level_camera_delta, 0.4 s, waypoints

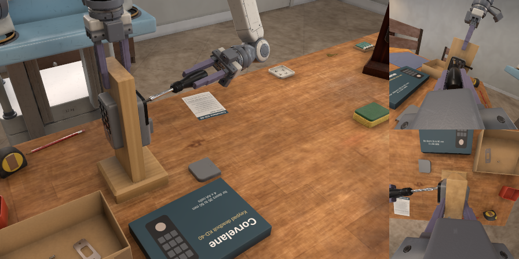R -165 364 664, 0 100 -1, -86 0 -51, 35. L -8 422 772, -72 -2 -69, -62 -42 66, 29. Camera 649, 0 60 80, 100 1 0

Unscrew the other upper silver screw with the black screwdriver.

R500507503501499501490 L495500496474500475490
